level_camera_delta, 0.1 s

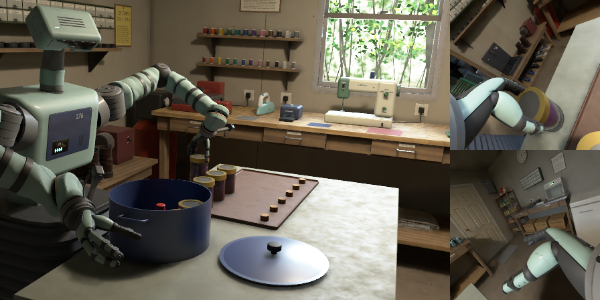R -157 363 781, 93 34 -16, -17 0 -98, 81, tips 13 -10 103, 20 86 105, 5 88 105. L -76 444 1772, 0 100 0, 72 0 -70, 66, tips 13 -2 105, 20 -82 106, 5 -80 105. Base. Camera 571, 1 23 97, 100 -5 0

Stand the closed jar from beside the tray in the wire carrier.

R499500500500500500500t500499500i500502500m500500500 L501444495500503501485t501466496i499514502m500519497 B500500500
